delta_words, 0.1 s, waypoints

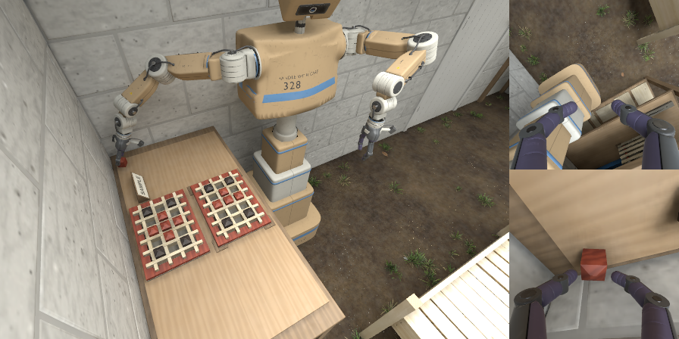R -622 863 877, -41 91 -4, 9 0 -100, 45, tips 0 -31 146, 0 31 146. L 464 741 804, 0 100 0, -2 0 -100, 45, tips 0 31 146, 0 -31 146. Base. Camera 1718, 1 73 69, 100 -1 0

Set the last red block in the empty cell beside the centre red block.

R down 5 away 1 tipaway 0 close 1t500500500i500500500 L right 0 close 1t500500500i500500500 B500500500
